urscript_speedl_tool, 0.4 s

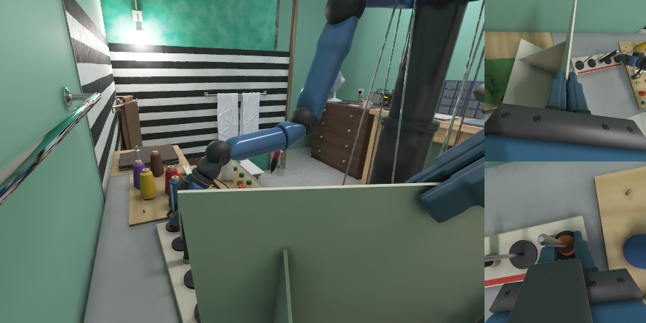R -188 398 591, -56 79 -25, -41 0 91, 29. L 152 90 169, -72 69 10, -4 -18 98, 7. Base. Camera 443, 1 36 93, 100 -2 0

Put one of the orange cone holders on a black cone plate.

speedl(in_tool([-0.001, 0.002, 0.000, 0.00, 0.00, 0.00]), a=5) # right
rq_move(135) # right
speedl(in_tool([0.000, 0.000, 0.000, 0.00, 0.00, 0.00]), a=5) # left
rq_move(255) # left
set_base([0.000, 0.000, 0.000])
